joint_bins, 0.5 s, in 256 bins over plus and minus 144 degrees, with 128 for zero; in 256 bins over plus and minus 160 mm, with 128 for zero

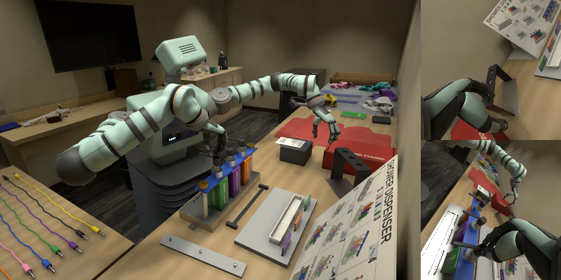R joints 88 64 -38 119 131 -91 29, 444 -87 221, 0 0 -100, 26 97 0, 4, tips 13 31 105, 20 48 106, 5 48 106. L joints 80 93 -52 109 103 -76 59, 566 333 172, 1 0 -100, -100 9 -1, 48, tips 13 -9 105, 20 -69 105, 6 -70 105. Torso joints 146. Base. Camera 943 -502 544, -72 57 -40, 64 76 -6

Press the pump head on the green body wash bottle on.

126 128 128 129 127 129 127 13 128 128 128 128 128 128 128 128 128 128 128 128 128 128 128 128 153 128 128 128 128 128 128 128 128 128 128 128 128 128
